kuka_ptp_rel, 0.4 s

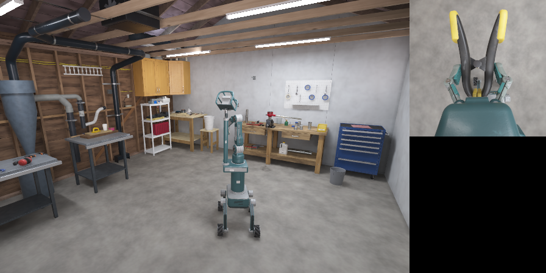R joints -21 -2 120 -30 26 -136, 486 134 246, 65 1 -76, 1 -100 0, 57. Base. Camera -2458 225 932, 97 7 -24, 7 -100 -1

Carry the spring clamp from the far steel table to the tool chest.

PTP_REL {A1 -0.16, A2 0.08, A3 -0.07, A4 -0.24, A5 0.09, A6 0.30}
GRIP(44.8)
SET_base({forward 30.8, left -114.1, turn_left -1.78})
